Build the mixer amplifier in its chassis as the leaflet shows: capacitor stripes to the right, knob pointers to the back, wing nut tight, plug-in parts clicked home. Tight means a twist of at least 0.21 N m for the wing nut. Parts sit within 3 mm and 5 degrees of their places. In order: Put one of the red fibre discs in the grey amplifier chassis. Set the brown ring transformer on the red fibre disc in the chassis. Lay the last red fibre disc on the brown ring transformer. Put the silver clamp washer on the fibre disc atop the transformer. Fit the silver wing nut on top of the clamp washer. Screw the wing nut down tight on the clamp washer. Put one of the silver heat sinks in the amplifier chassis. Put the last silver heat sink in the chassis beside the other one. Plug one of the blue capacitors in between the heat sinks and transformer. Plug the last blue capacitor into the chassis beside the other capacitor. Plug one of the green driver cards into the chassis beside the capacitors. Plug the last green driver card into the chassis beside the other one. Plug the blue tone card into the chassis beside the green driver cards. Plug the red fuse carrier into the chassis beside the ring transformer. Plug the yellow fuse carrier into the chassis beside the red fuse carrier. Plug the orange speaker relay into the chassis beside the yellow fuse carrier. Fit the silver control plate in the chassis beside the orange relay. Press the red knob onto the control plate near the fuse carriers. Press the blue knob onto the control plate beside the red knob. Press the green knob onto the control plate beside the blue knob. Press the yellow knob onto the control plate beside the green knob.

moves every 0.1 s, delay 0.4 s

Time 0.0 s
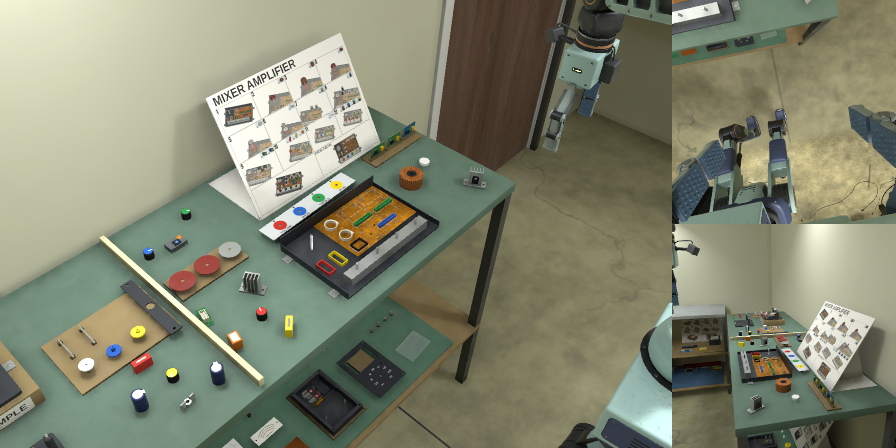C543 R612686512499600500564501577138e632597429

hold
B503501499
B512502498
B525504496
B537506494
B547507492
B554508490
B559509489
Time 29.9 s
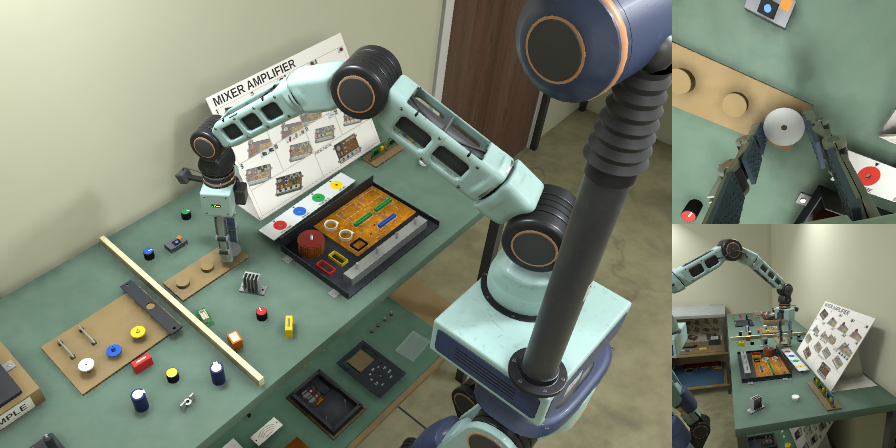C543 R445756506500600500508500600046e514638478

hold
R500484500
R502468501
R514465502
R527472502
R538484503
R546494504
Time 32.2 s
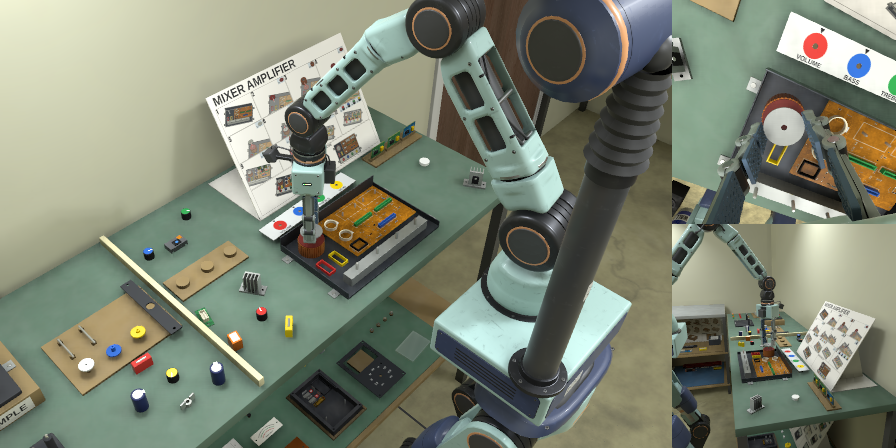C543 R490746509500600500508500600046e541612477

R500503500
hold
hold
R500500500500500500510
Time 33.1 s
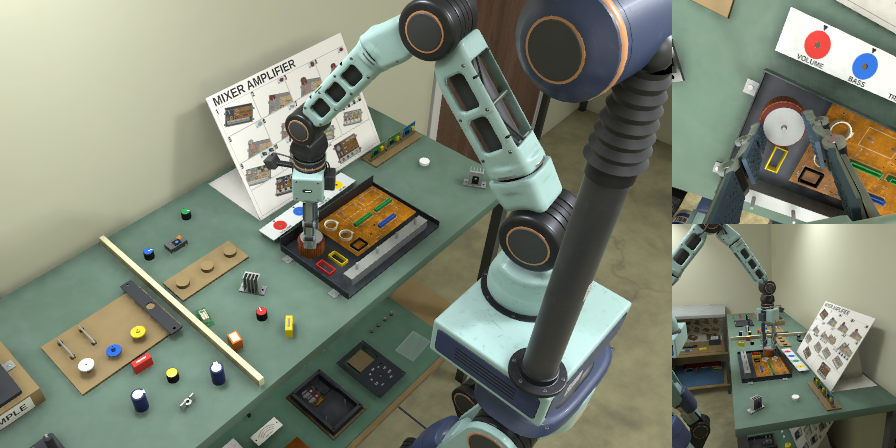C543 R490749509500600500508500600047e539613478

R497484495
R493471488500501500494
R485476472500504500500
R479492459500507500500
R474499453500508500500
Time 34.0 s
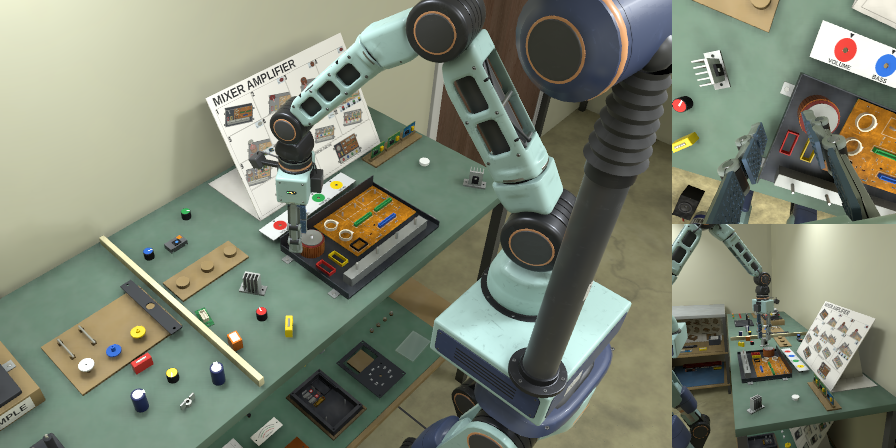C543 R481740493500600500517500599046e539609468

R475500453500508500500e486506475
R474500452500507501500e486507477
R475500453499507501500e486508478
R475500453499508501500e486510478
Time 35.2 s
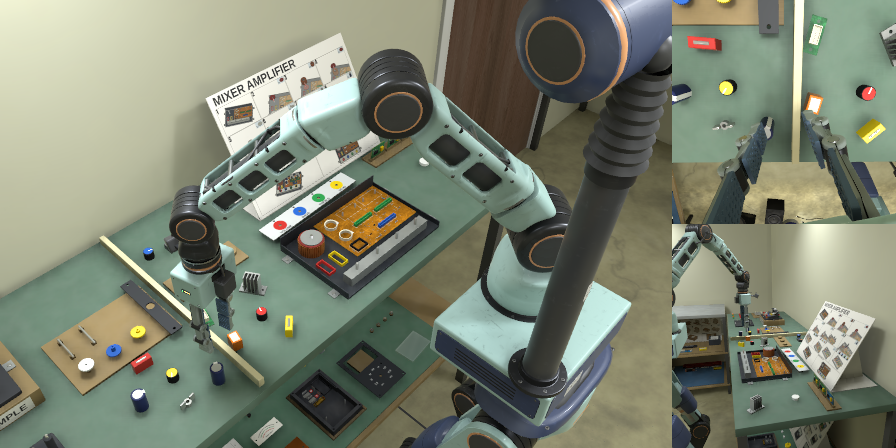C543 R447740430500600500551500586046e519621437

R494528489499501501500
R498519498
hold
hold
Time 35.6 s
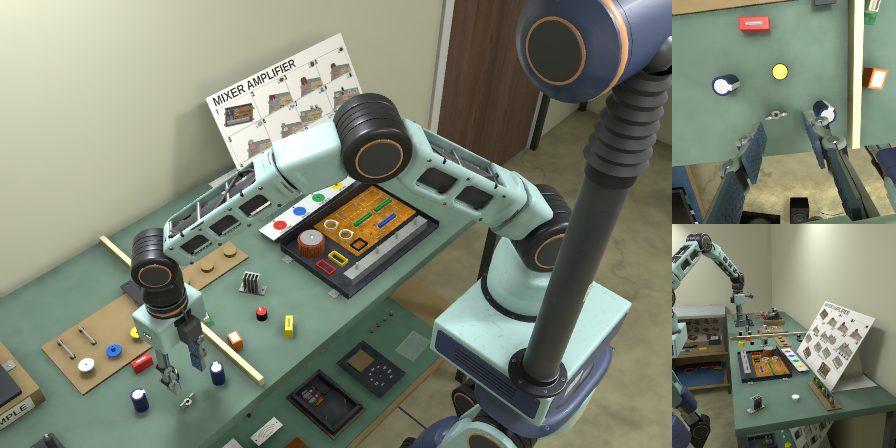C543 R438744414501600501558499581046e514630429

hold
R501507500
R501514500
R501517500
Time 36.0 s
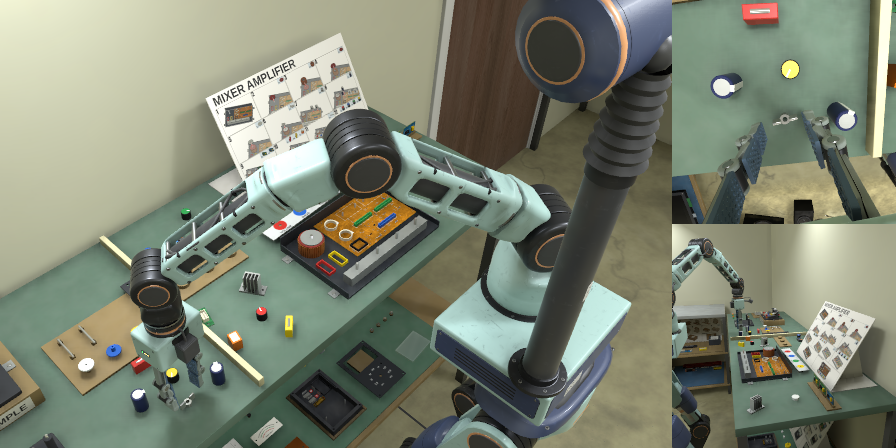C543 R437751413500600500559500581046e510635427

R500514500
R501508500
R500502500
hold
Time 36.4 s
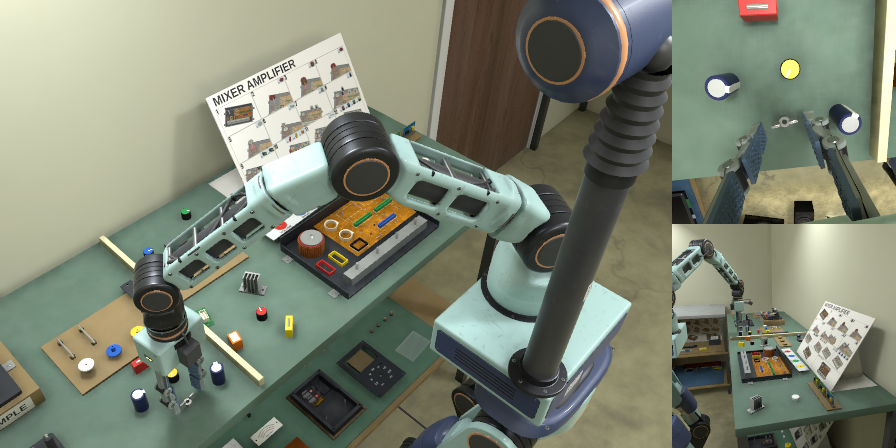C543 R438755413500600500559500581046e510636427

R500500500500500500460
R500500500500500500460
R500500500500500500460
R500500500500500500462
hold
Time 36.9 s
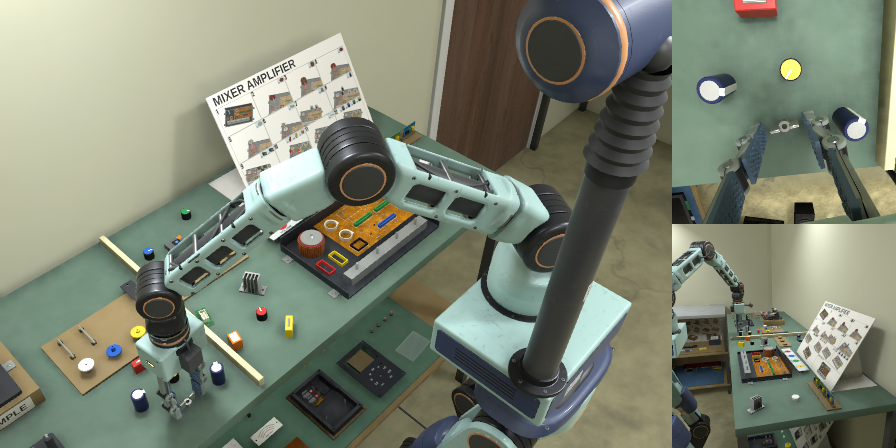C543 R438758413500600500559500581046e509638427

hold
hold
hold
R500483500
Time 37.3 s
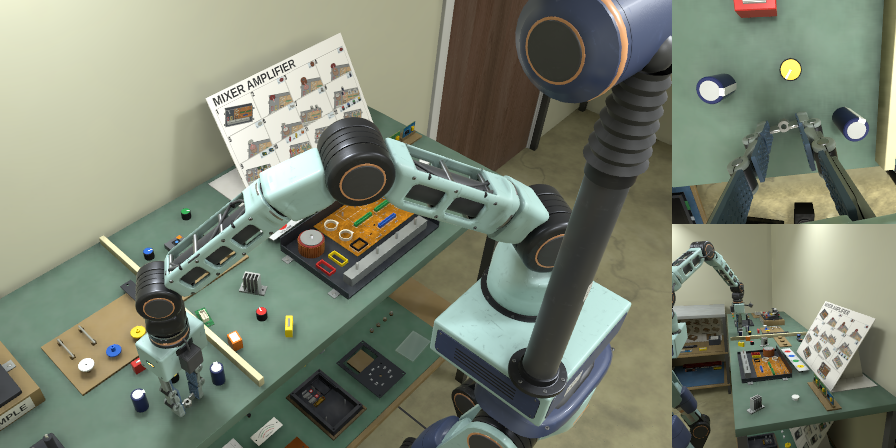C543 R438758413500600500559500581032e509638427

R501466502
R507462513500499500500
R514472526
R519484537500498499500
R523494543500497499500
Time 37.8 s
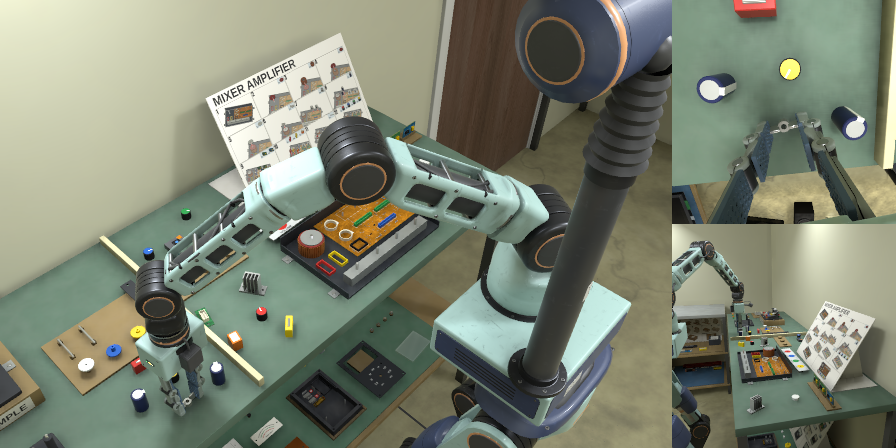C543 R438755413500600500559500581032e509636427

R524500546500497499500
R525500547501496500500
R525500546501496500500
R525500546500497499500
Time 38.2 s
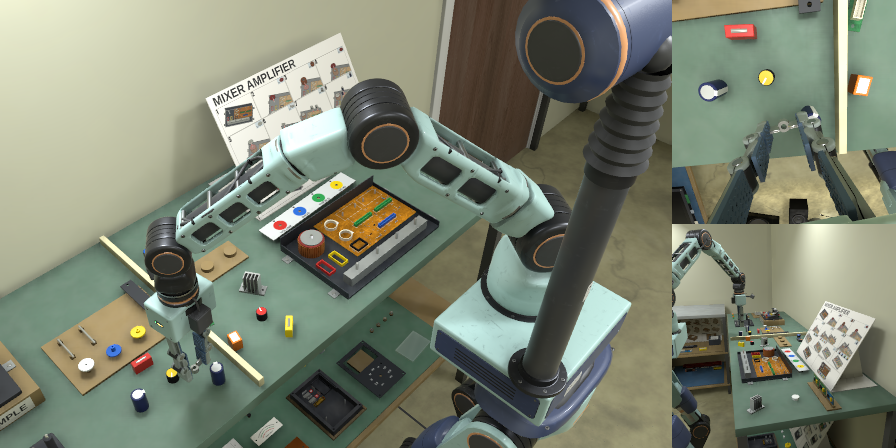C543 R443742423499600500557501582032e517625433

R524500545500497499500
R524500546501497499500
R524500545501497500500
R525500546500497500500
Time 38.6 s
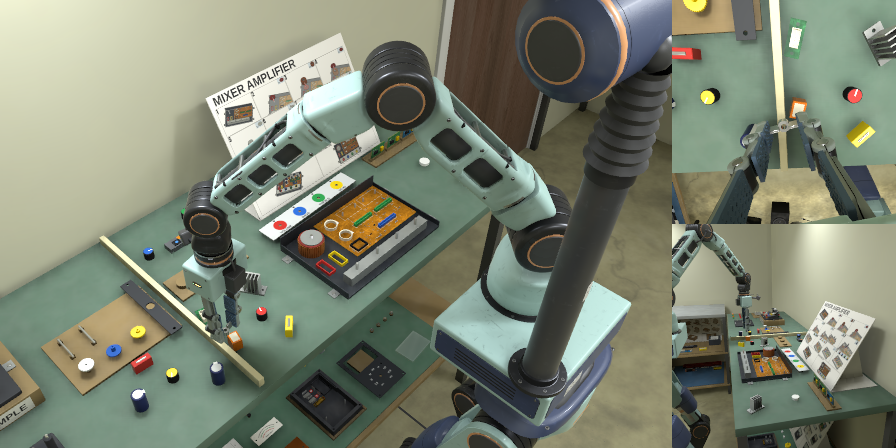C543 R454742444499600500552501585032e523617443

R524500546500497499500
R525500547500497499500
R524500545500497499500
R524500545501497500500
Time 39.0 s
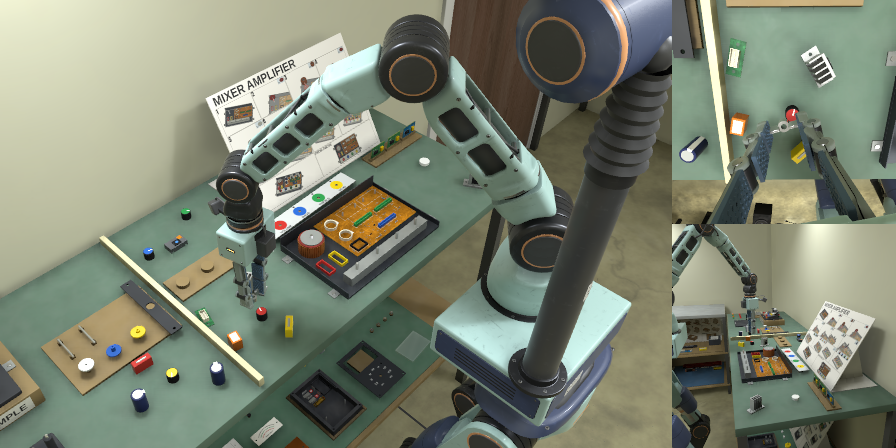C543 R465743464499600500548500588032e529613453

R524500545501497500500
R525500545500497499500
R523500542500497499500
R520500537501497500500
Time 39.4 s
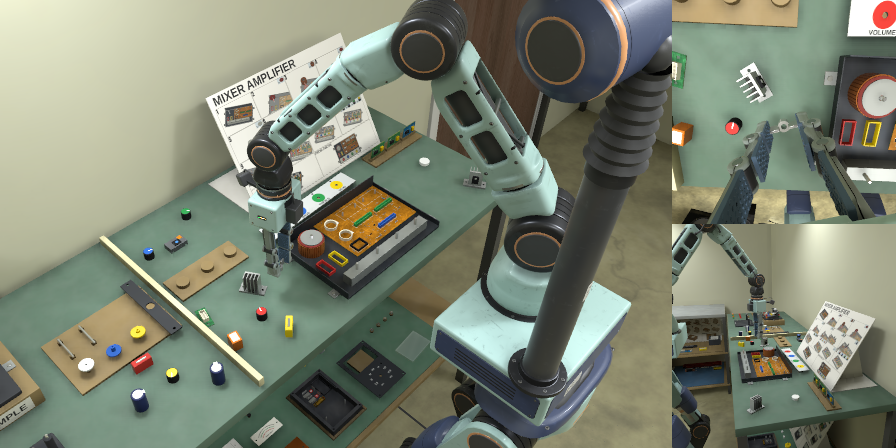C543 R476743484500600499544501590032e535611463

R511500522
R504500507
R500500500
hold
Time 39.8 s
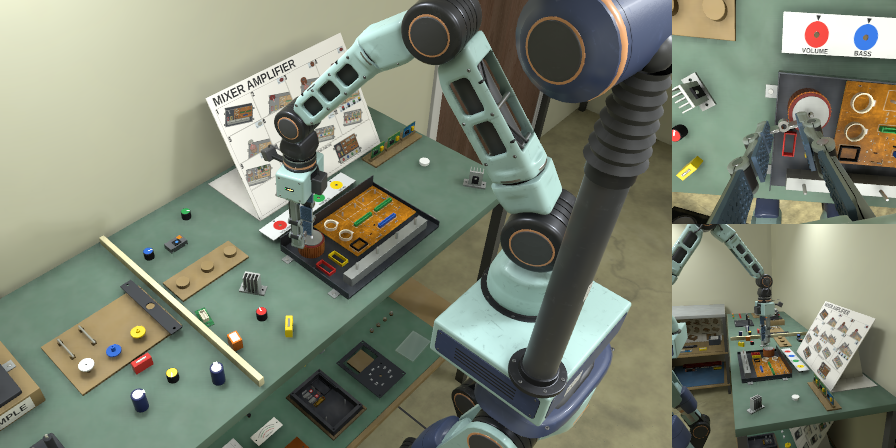C543 R487743504500600499540501592032e540610472

hold
R500503500
R500507499500500499500
R500509500
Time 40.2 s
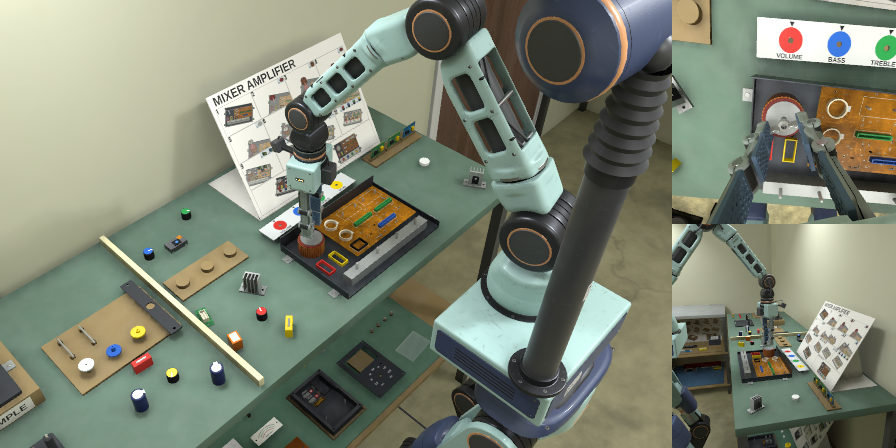C543 R490743509500600500538500592032e541610474

R500508500
R500505500
R500503500
hold
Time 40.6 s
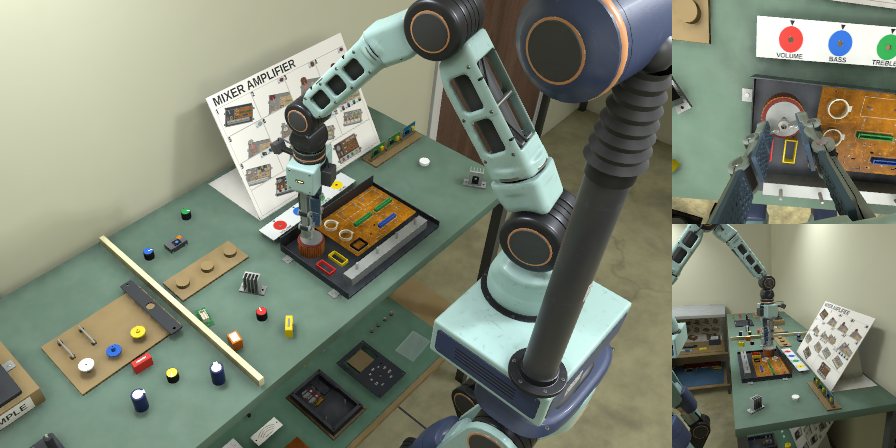C543 R490744509500600500538500592032e540611474

hold
R500502499500523500500
R500502499500547500500
R500502499500554500500
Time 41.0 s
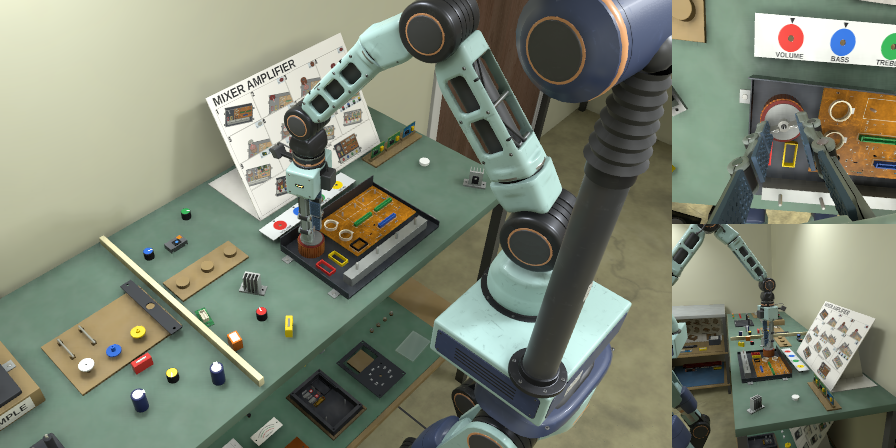C543 R490746509501600500538499592032e539612475

R500502499500556501500
R500502499500555500500
R500502499500556500500
R500501499501556500500e487504482
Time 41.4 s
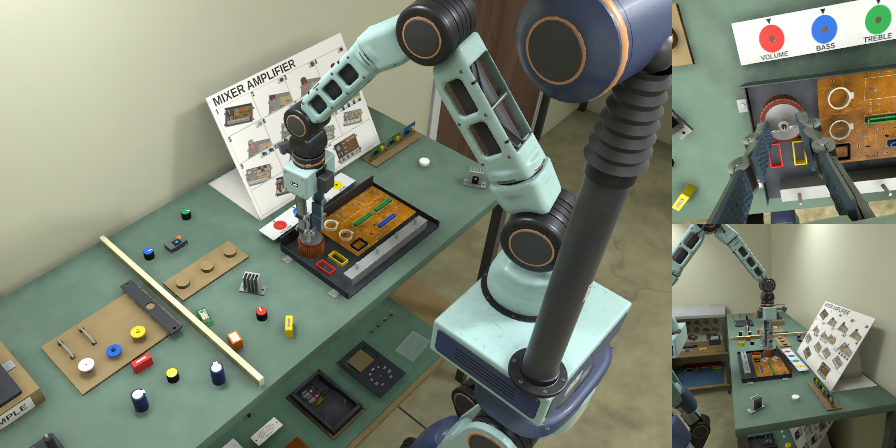C543 R490746509501600500567499574032e537612473

R500501499501555500500
R500501499501555500500
R501501499501555500500
R501501499501555500500
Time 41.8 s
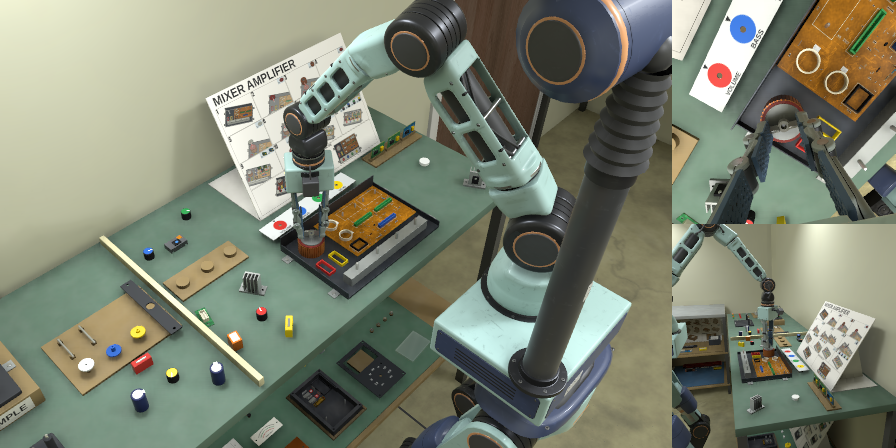C543 R490746509501600500600499499032e533613467

R501501499501554500500
R501501499501555500500
R501501498501556500500
R501501498501555500500
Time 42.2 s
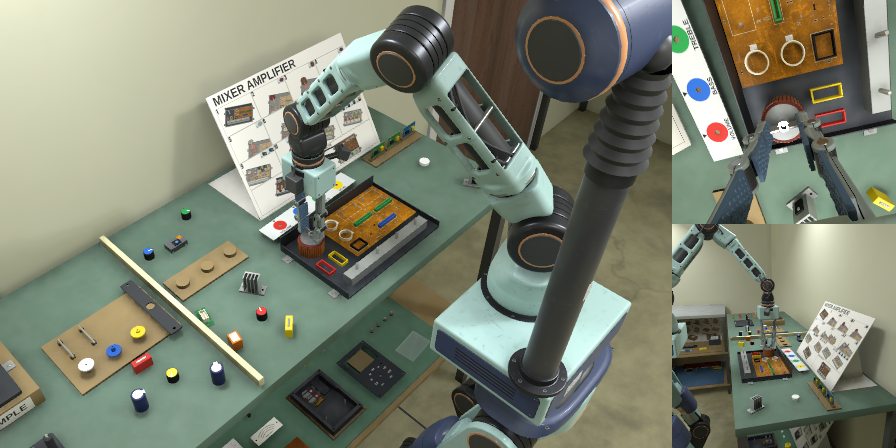C543 R490746510501600500566499425032e528615460

R501501498501551500500
R501501498501531499500
R501501498501512499500
hold
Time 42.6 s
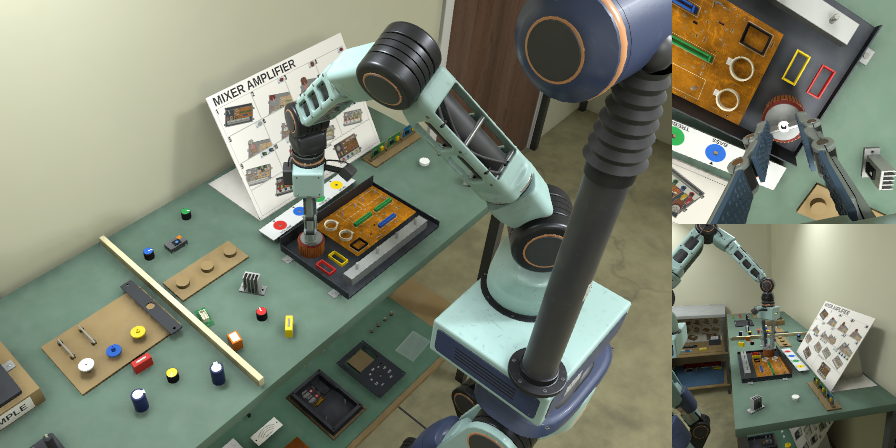C543 R489746510500600499489499401032e523618453

hold
R501501498500500499510
hold
hold
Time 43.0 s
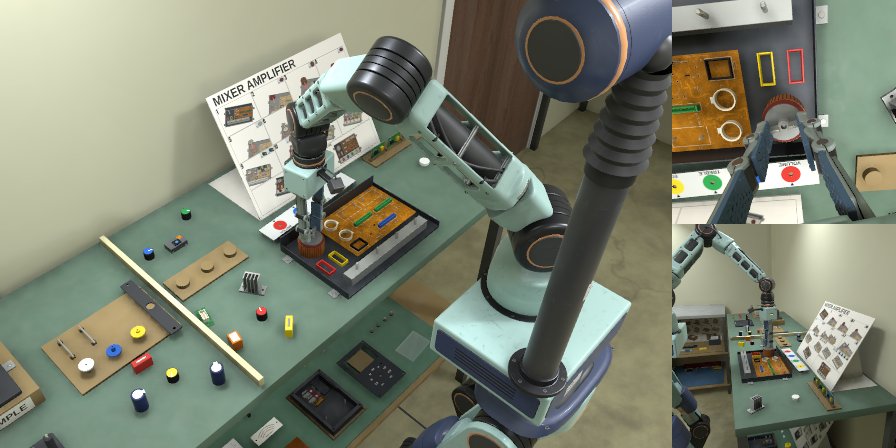C543 R489746510500600500443500418032e520620449

hold
hold
R500502500
R499503500500496500500
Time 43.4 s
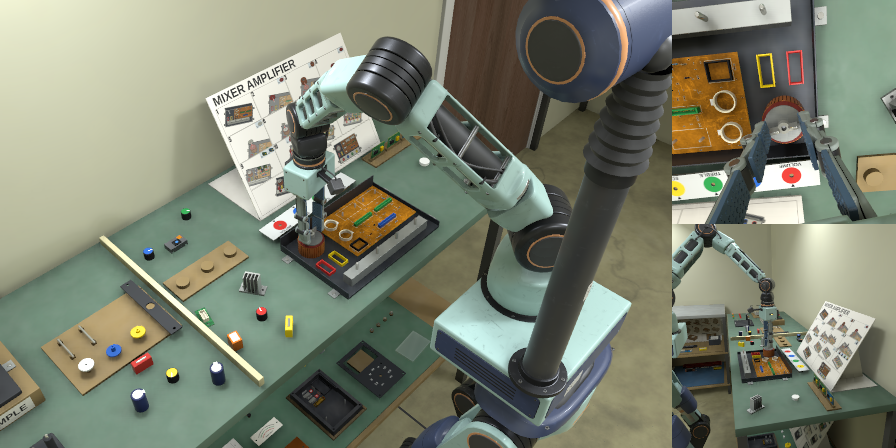C543 R490747509500600500443500418041e520621449

R499502500500477500500
R500501500499456500500
R500500500499447500500
R500499501500446500500
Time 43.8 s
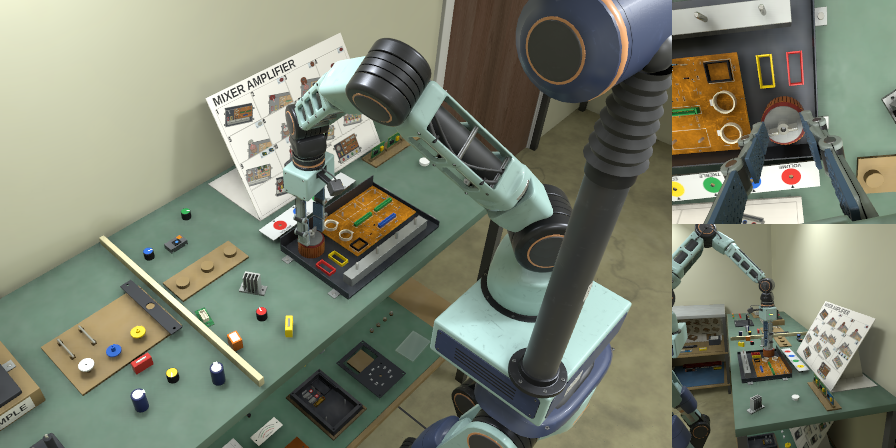C543 R490747509501600500445501416042e520621449

R500499500500444500500
R500500500499445500500
R500500500499446500500
R500500500499446500500
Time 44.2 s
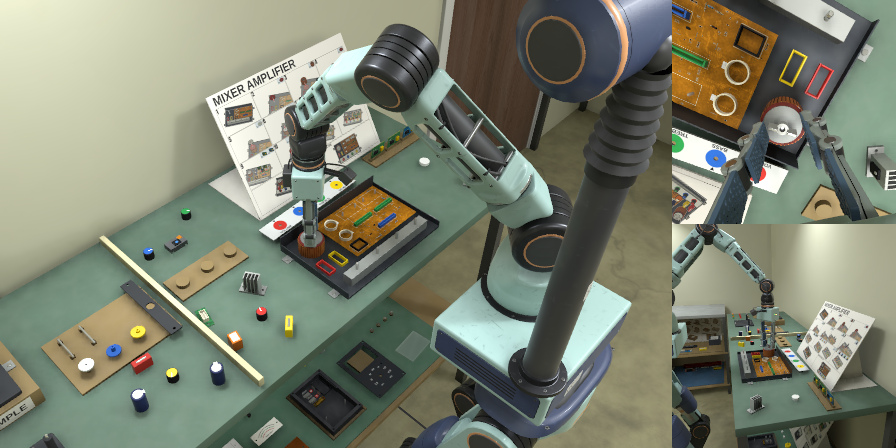C543 R490748509501600500505500400042e523618454

R500500500500447500500
R500500501500446500500
R500500500499446500500
R500500500499445500500
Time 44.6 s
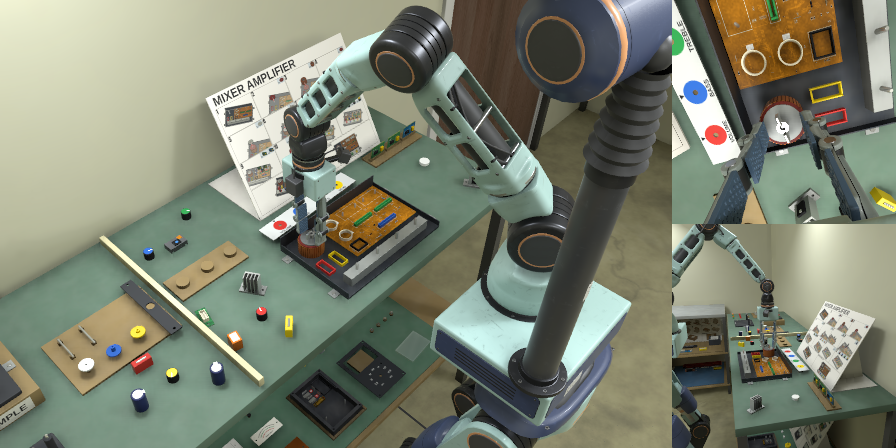C543 R490748509501600500579499438042e528615461

R500500500500446500500e508499511
R500500500500447500500
R500500500499446499500
R500500501499446499500
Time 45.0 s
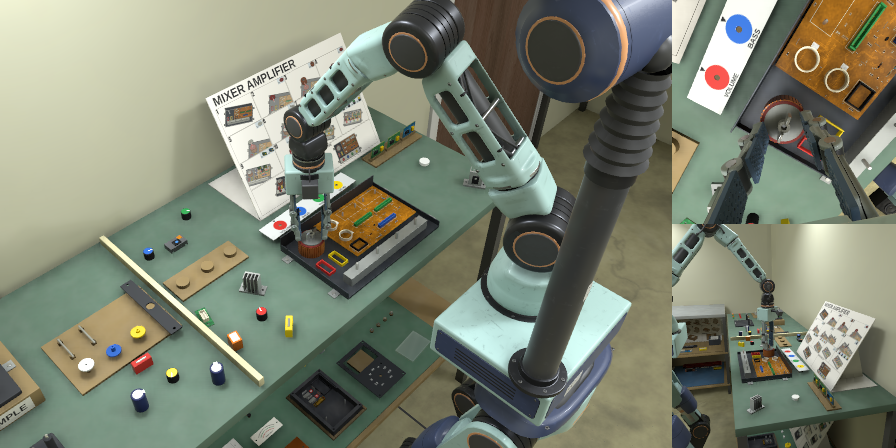C543 R490748509500600500599500517042e533613468

R500500500500446500500
R500500500500447500500
R500500500499446500500
R500500500499445500500
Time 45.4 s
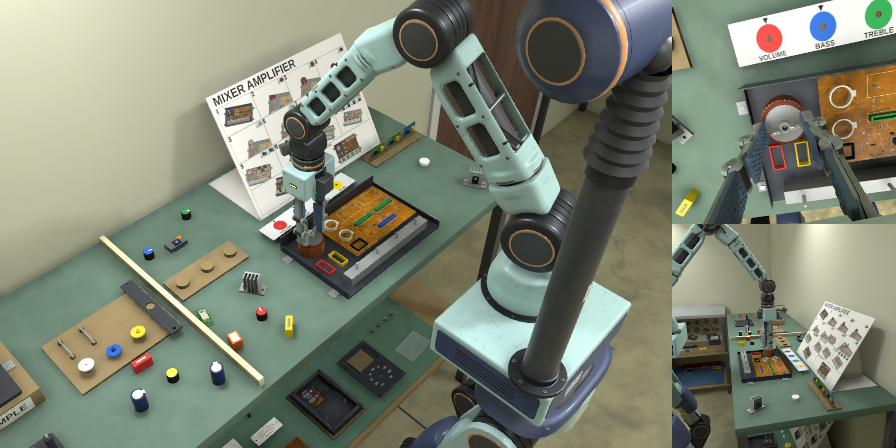C543 R490747509501600500553500585042e537613473

R500500500500446500500
R500500500500446499500
R500500500500446499500
R500500500499446500500
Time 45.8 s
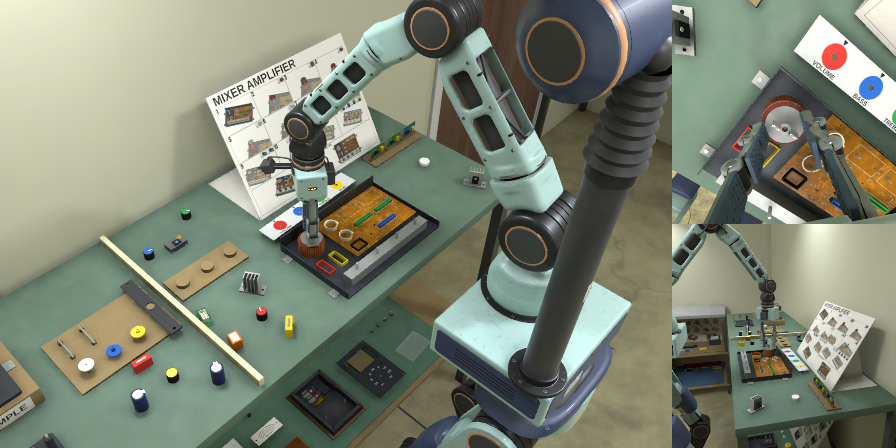C543 R490747509500600500473500596042e541613480

R500500500499445500500
R500500501500445500500
R500501500500445500500
R500500500499446500500
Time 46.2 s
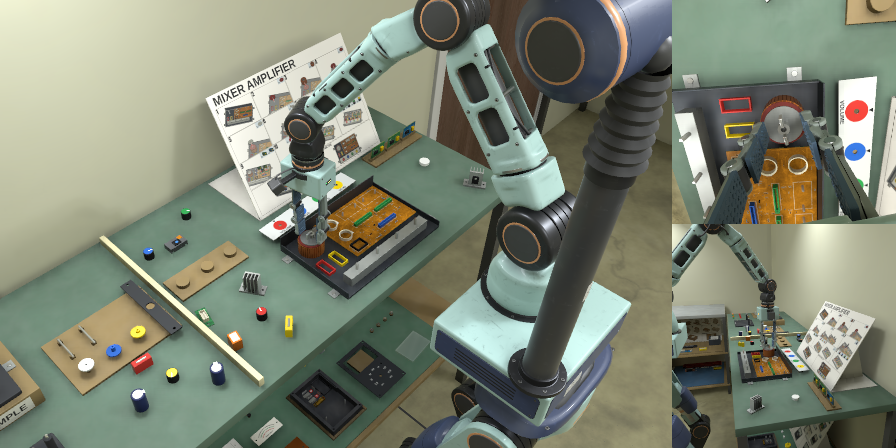C543 R489747509501600500411501545042e545614486

R500500500499446500500
R500500500500449500500
R500500500500469500500
hold
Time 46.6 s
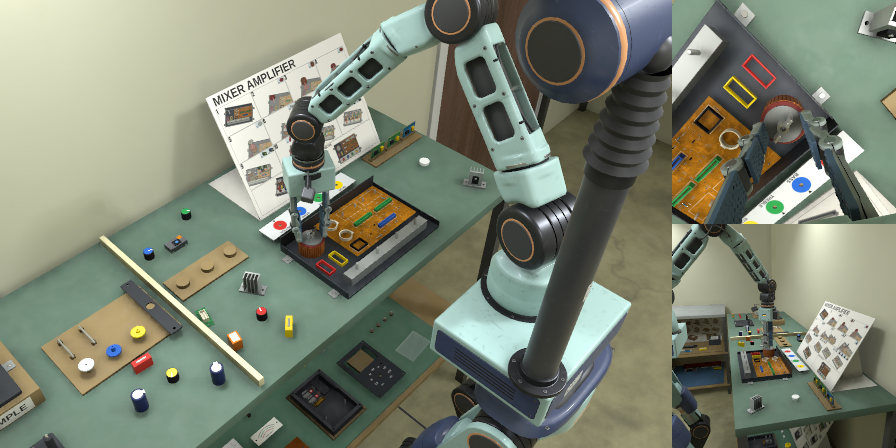C543 R490747509501600500407501463042e550616493

hold
hold
R500500500500500500460
R500500500500500500460
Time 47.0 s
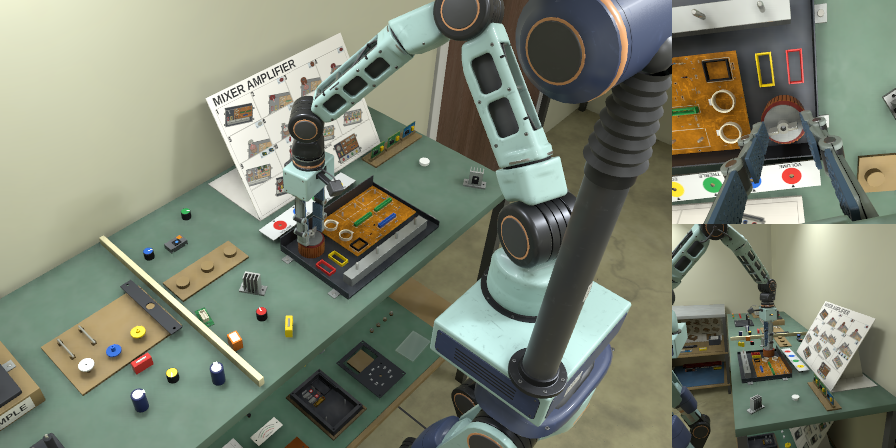C543 R490747509500600500444500417042e554619499

R500500500500500500460
hold
hold
R500500500500500500462
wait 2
R500500499500513500500
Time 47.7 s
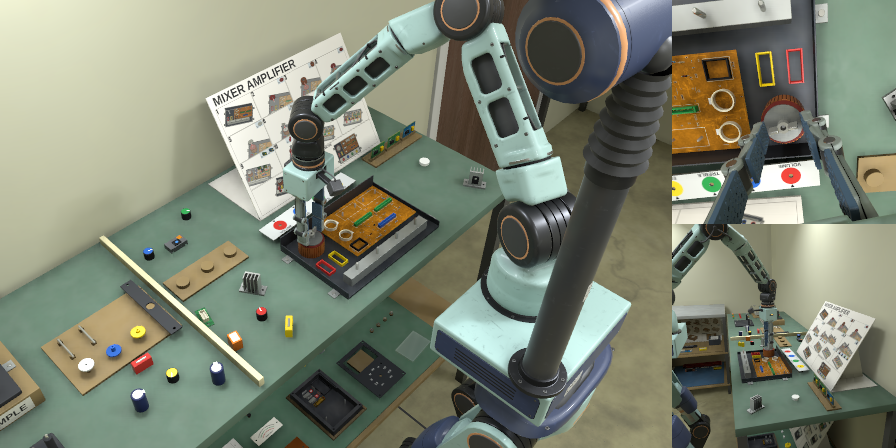C543 R490747509500600500444500417033e554619499

R500500499500535500500
R500500499500550500500
R500500499500554500500
R500500499500555500500
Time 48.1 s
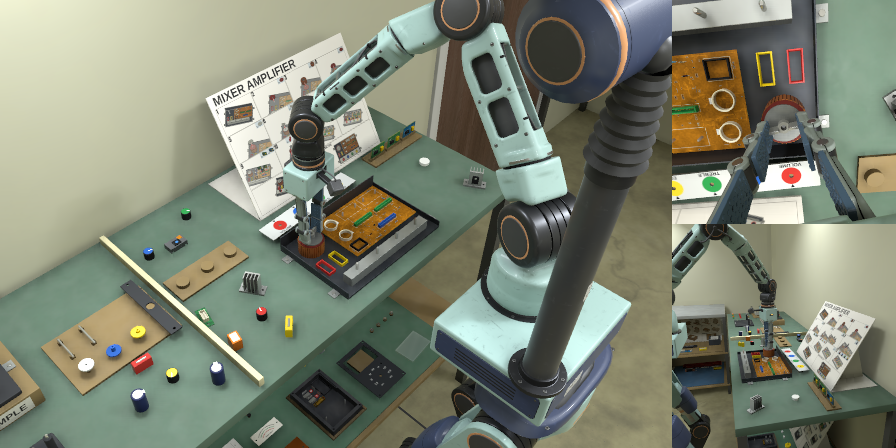C543 R490747509501600500444500417032e554619499

R500500499501555500500
R500500499501555500500
R499500499500555500500
R499500499500554501500
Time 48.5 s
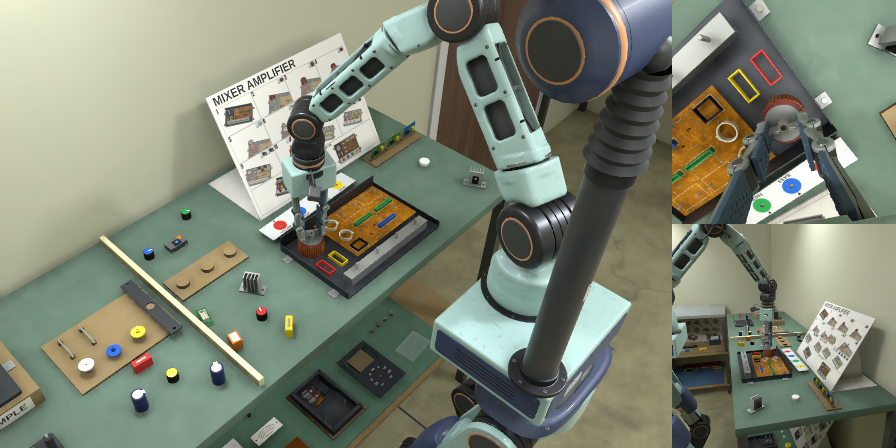C543 R490747510501600500402501480032e550616492

R499500498501555501500
R499500499501555500500
R499500499501555500500
R499500499501555501500
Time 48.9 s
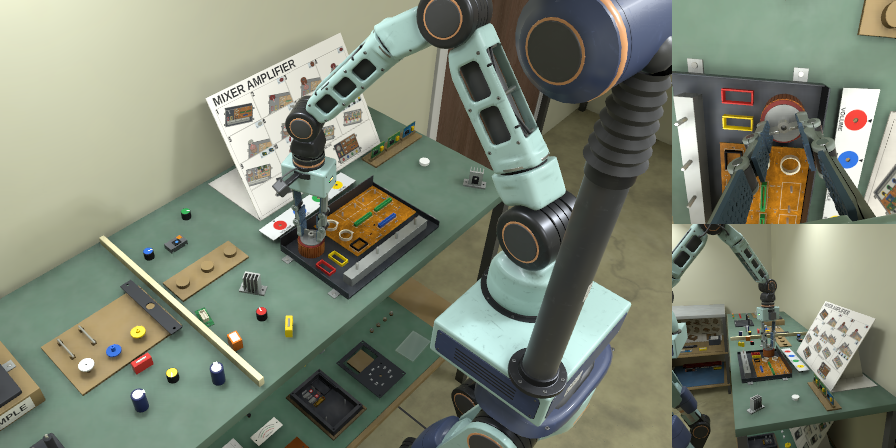C543 R490747510501600500419501559032e545614486

R499500499501555501500e488498481
R499500499501554500500
R499500499501554500500
R499500499501555500500
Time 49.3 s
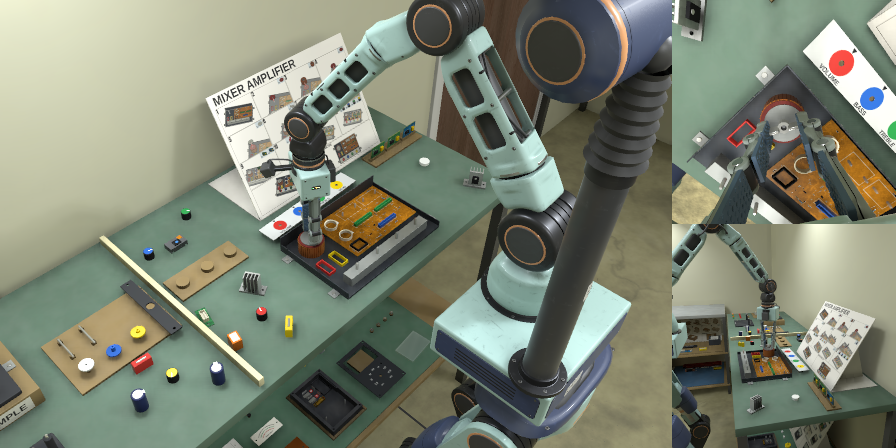C543 R490747509501600500479501598032e542613481

R499500499501556500500
R499500499501555500500
R499500499501554500500
R499500499501555499500
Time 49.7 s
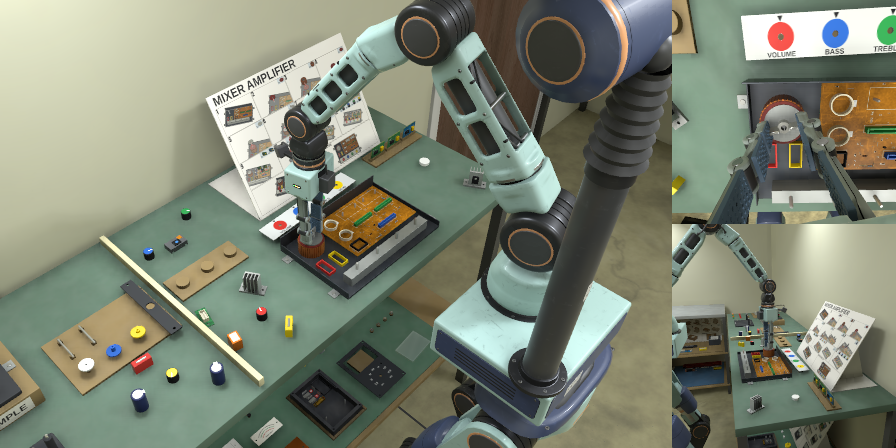C543 R490747509500600499558500581032e537613474

R500500499501555499500
R500500499501555500500
R500500499500556500500
R500500499500556500500
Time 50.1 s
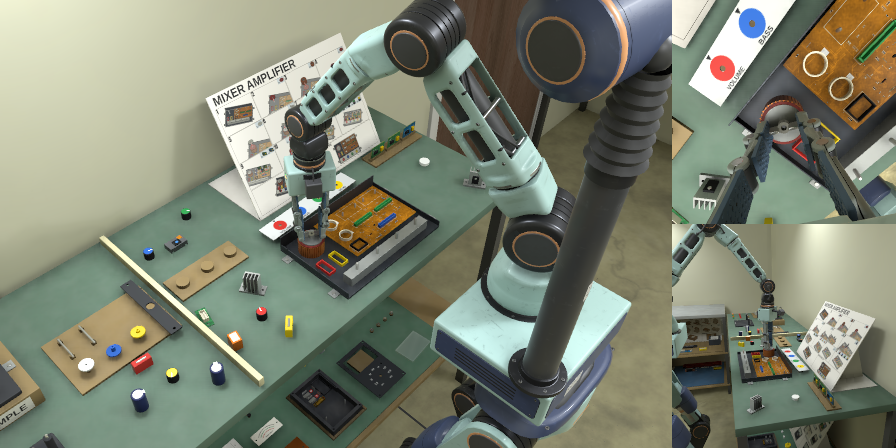C543 R490748509500600500600500500032e531614466

R500500499501554500500
R501500499501555500500
R501500499501555500500
R501500498501554500500
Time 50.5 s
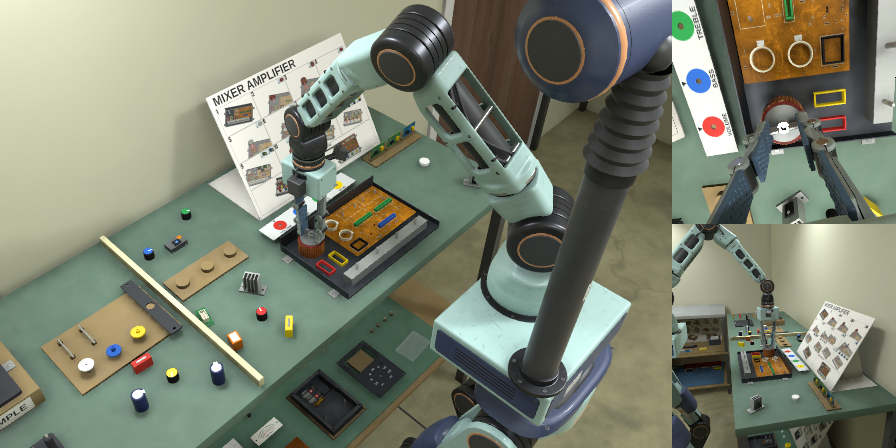C543 R490748509500600500573500432032e528615461

R501500498501554500500
R501500498501541499500
R501500498500520499500
R501500498500505499500
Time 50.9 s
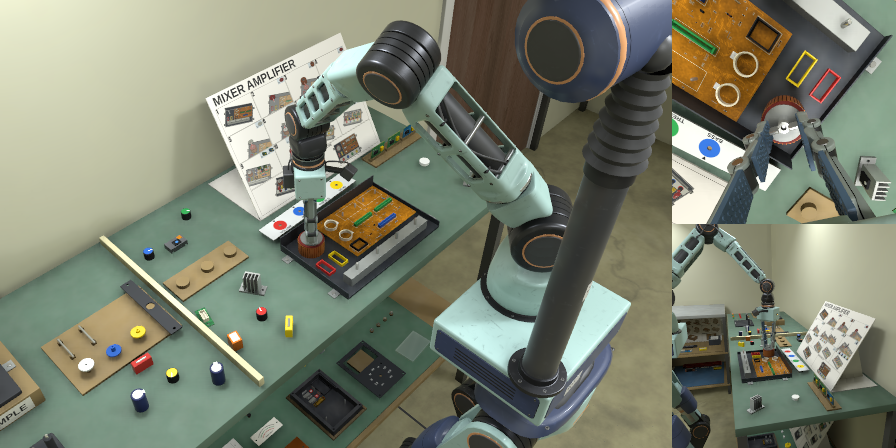C543 R489748510500600500499500400032e523618454

hold
hold
R501500498500499499510
hold
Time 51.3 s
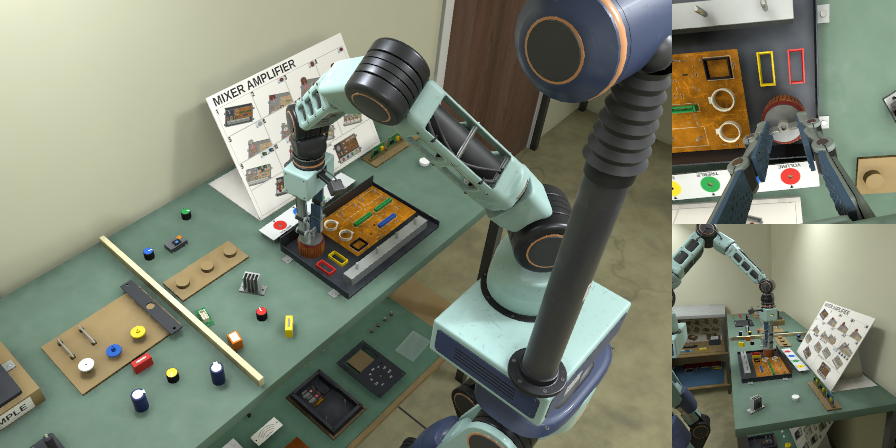C543 R489748510500600500444500417032e519621450

hold
R500500500
R500500500500487500500
R500500500500465500500
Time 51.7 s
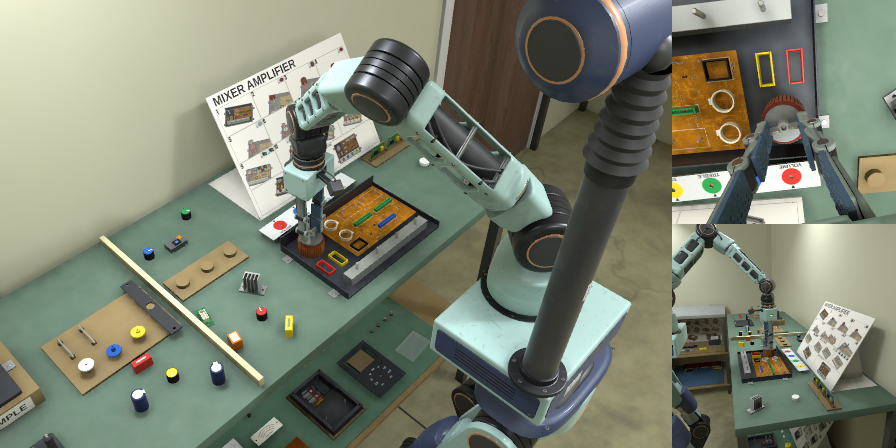C543 R489748510500600500443500418035e519621449

R501500501500451500500
R500500501499446500500
R500500500499445500500
R500499500500446500500
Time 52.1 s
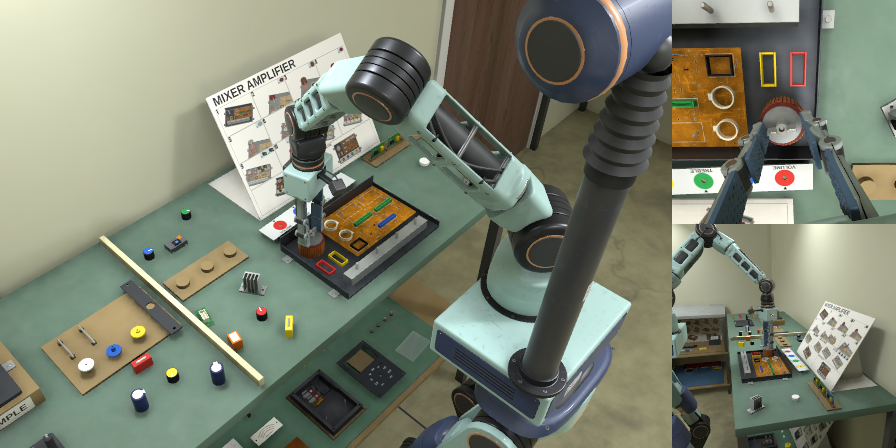C543 R489748509501600500465500406042e521620451

R500499500500446500500
R500500500499447500500
R500500501499445500500
R500500500500446500500
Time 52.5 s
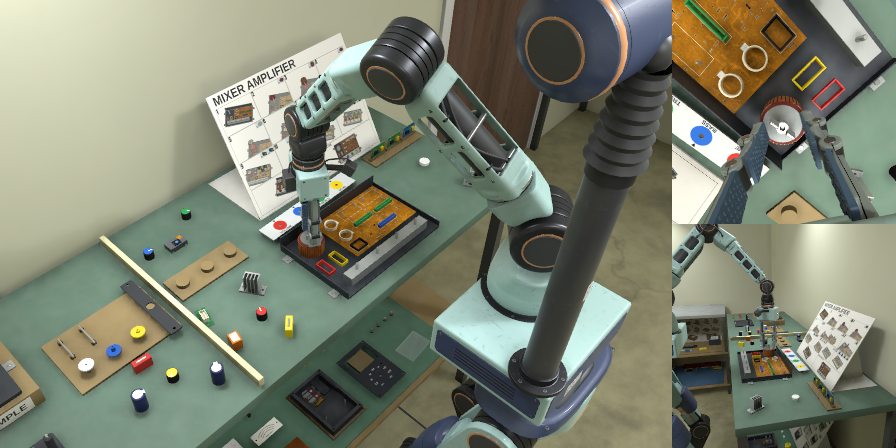C543 R490748509501600500538500407042e525617457

R500500500500447500500
R500500500499445500500
R500499501499445500500
R500500500500446500500
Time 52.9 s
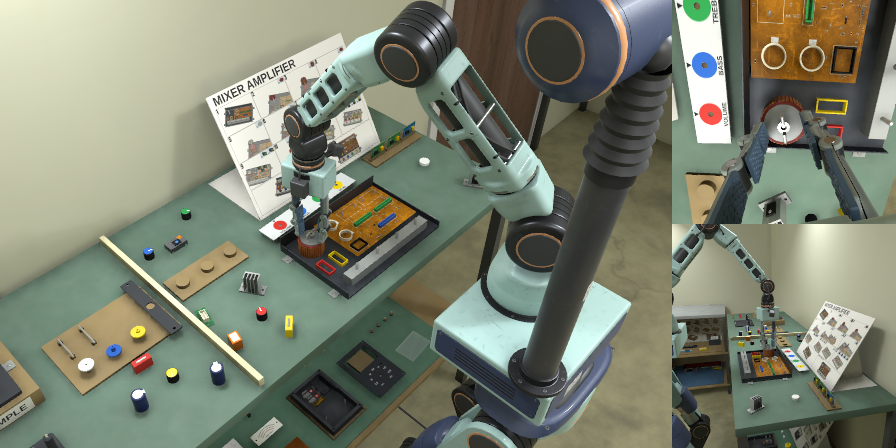C543 R490747509500600500594500465042e530615464

R500500499500445499500
R500500500499447499500
R500500501499445500500
R500500500499445500500
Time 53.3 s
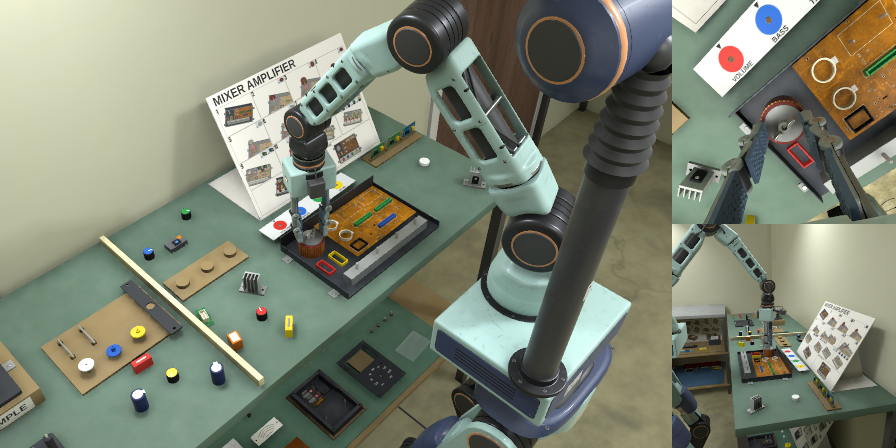C543 R490747509500600500588500547042e535613470

R500500500500445500500e507500511
R500500500500446500500
R500500500500446500500
R501500500500446499500
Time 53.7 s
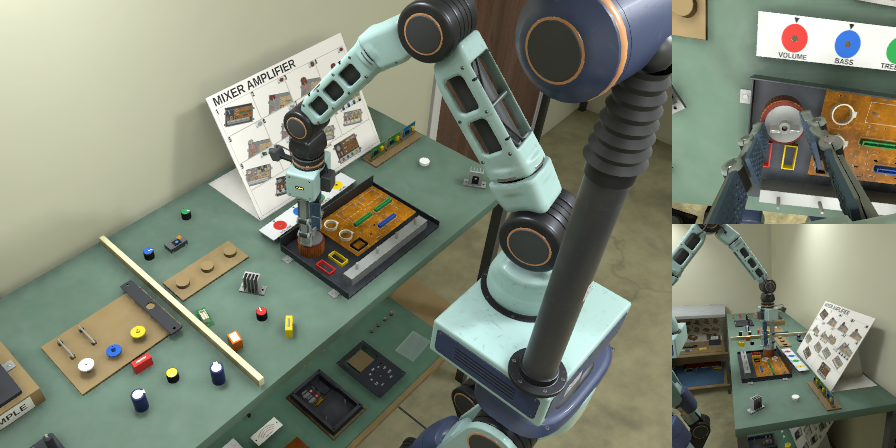C543 R490747509501600500524500597042e539613476

R500501500499447499500
R499501500499445500500
R500500501500446500500
R501499500500446500500
